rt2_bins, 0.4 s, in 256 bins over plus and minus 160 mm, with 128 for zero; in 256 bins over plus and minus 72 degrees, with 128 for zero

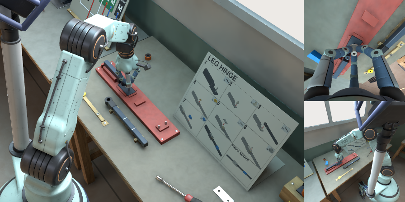R 344 355 917, 1 0 -100, -98 -22 -1, 11, tips 0 -14 146, 12 6 147, -12 6 147. Base. Camera 2 -694 1996, 27 62 -74, 92 -39 1

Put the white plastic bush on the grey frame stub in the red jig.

0 128 128 106 128 128 128 255 128 128 128 128 128 128 128 128 128 128 128 128
